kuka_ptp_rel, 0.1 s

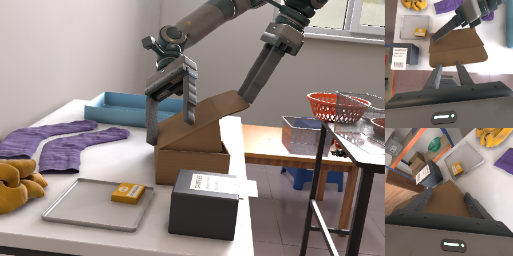R joints 65 36 -100 84 -53 40 -32, 564 -50 104, -13 75 -65, 70 -39 -59, 105. L joints 87 -10 -117 120 58 -89 147, 405 -90 191, 42 7 -91, 17 -98 0, 45. Torso joints 879. Camera 463 955 374, 5 -97 -25, -99 -8 9

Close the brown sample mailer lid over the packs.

R: PTP_REL {A1 -0.03, A2 -0.03, A3 0.01, A4 -0.05, A5 0.00, A6 0.00, A7 -0.03}
R: GRIP(105.3)
L: PTP_REL {A1 -1.62, A2 -0.20, A3 -0.54, A4 -0.36, A5 -1.73, A6 -1.45, A7 0.18}
L: GRIP(45.1)
